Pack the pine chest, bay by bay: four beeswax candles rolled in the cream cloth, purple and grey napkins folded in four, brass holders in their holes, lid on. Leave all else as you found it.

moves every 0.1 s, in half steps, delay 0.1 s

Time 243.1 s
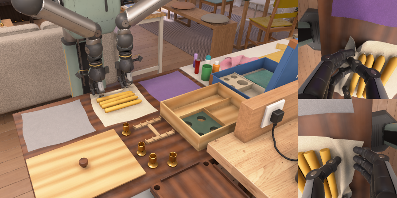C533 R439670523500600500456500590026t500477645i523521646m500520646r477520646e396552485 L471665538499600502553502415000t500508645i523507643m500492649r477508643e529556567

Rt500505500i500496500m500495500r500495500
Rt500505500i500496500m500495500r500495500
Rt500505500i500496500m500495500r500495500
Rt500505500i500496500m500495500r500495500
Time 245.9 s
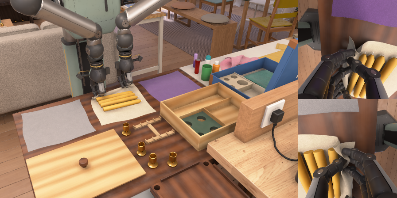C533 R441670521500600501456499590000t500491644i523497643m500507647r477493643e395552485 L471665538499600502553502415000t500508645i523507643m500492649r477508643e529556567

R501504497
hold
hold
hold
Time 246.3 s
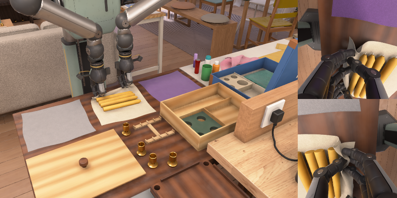C533 R441670521500600501456499590000t500491644i523497643m500507647r477493643e395552485 L471665538499600502553502415000t500508645i523507643m500492649r477508643e529556567

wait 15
R500502500
R500498500
R500496500498498501500
R500490500
R500484500499496498500
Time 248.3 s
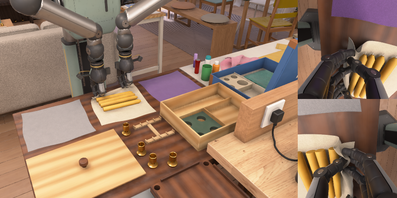C533 R441669520500600500455500589000t500492644i523497643m500508648r477493643e395552485 L471665538499600502553502415000t500508645i523507643m500492649r477508643e529556567

R498482501499496498500
R498482501500496500500
R502482499501494502500 L501494502499502498500
R503482496500494500500 L502490499497504499500
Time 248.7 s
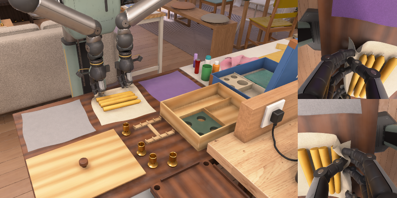C533 R441666520500600500453500588000t500492644i523497643m500508648r477493643e393549486 L471664538499600502553502415000t500508645i523507643m500492649r477508643e529556567

R504484494 L503488496497504499500
R504486491500498500500 L504488494497504499500
R506488490 L505490493
R507490487 L508492489
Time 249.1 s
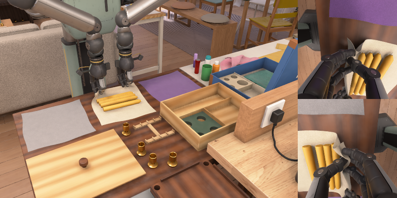C533 R442663518500600500450500587000t500492644i523497643m500508648r477493643e392547486 L472662537500600500551500414000t500508645i523507643m500492649r477508643e529555567

R507492487 L509492487
R507494487 L509492487
R507494487 L507494487
R507496487 L507496487
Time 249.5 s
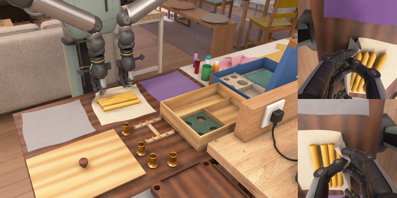C533 R444661515500600501450500586000t500492644i523497643m500508648r477493643e391546486 L474661534500600500551500414000t500508645i523507643m500492649r477508643e529554568

R509496487 L509498487
R509498487 L509498487
R509498487e506496504 L509498487
R507500487 L509498487
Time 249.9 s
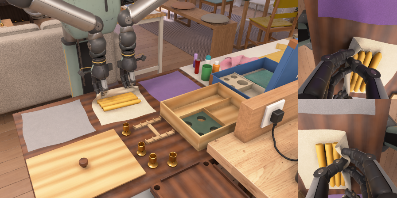C533 R446660512500600501450500586000t500492644i523497643m500508648r477493643e391546486 L476660530500600500551500414000t500508645i523507643m500492649r477508643e529554568

R509498487 L509500487
R507500487 L507500487
R506500486 L507500487
R505500488 L507500487
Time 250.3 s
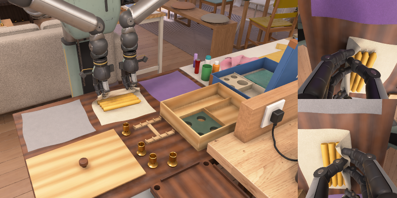C533 R447661509500600501450500586000t500492644i523497643m500508648r477493643e391545486 L478660527500600500551500414000t500508645i523507643m500492649r477508643e529554568

R505500493 L506500490
R504500494 L504500494
R503500496
L500498500
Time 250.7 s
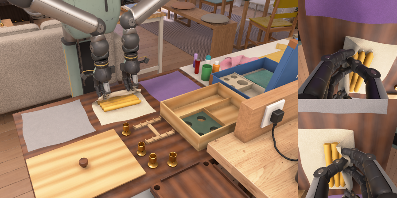C533 R449661506500600501450499586000t500492644i523497643m500508648r477493644e391546486 L479661524500600500551500414000t500508645i523507643m500492649r477508643e529554567

L501498502
hold
hold
hold
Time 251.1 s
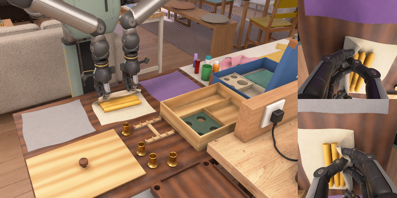C533 R449661506500600501450500586000t500492644i523497643m500508648r477493644e392546486 L479661524500600500551500414000t500508645i523507643m500492649r477508643e529554567

hold
hold
hold
hold
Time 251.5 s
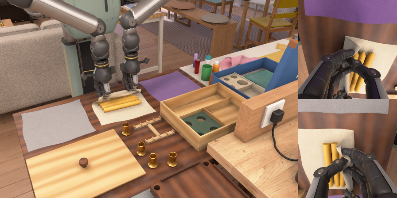C533 R449661506500600501450500586000t500492644i523497643m500508648r477493644e391546486 L479661524500600500551500414000t500508645i523507643m500492649r477508643e529554567

hold
hold
hold
hold
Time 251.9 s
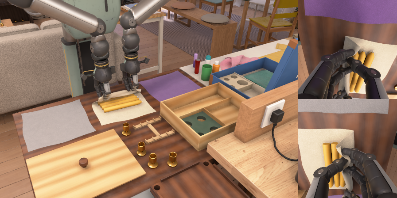C533 R449661506500600501450500586000t500492644i523497643m500508648r477493644e391546486 L479661524500600500551500414000t500508645i523507643m500492649r477508643e529554567

hold
hold
hold
hold
